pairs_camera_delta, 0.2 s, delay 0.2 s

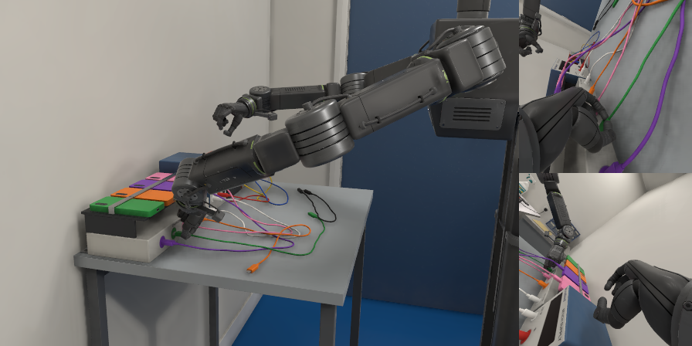R -107 -114 1403, -48 85 -23, -37 -44 -82, 7, tips 15 26 90, 15 53 92, 6 36 62, -9 34 55, -18 33 50. L -165 144 1138, -39 85 35, -27 26 -93, 0, tips 16 -31 91, 16 -46 92, 6 -37 55, -8 -36 49, -18 -35 45. Base. Camera 1255, 1 -97 -24

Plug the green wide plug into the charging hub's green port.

R: position x=-1 y=+0 z=+0 rotation rx=-0.1 ry=+0.0 rz=+0.0 grip=+1 thumb thumb_x=+0 thumb_y=+0 thumb_z=+0 index index_x=+0 index_y=+1 index_z=+0 middle middle_x=+0 middle_y=+0 middle_z=+0 ring ring_x=+0 ring_y=+0 ring_z=+0 little little_x=+0 little_y=+0 little_z=+0 | L: position x=-5 y=-1 z=+1 rotation rx=+0.1 ry=-0.2 rz=+0.1 thumb thumb_x=+0 thumb_y=-6 thumb_z=-3 index index_x=+1 index_y=+6 index_z=-3 middle middle_x=+0 middle_y=-1 middle_z=-2 ring ring_x=+0 ring_y=-1 ring_z=-2 little little_x=+0 little_y=+0 little_z=-1
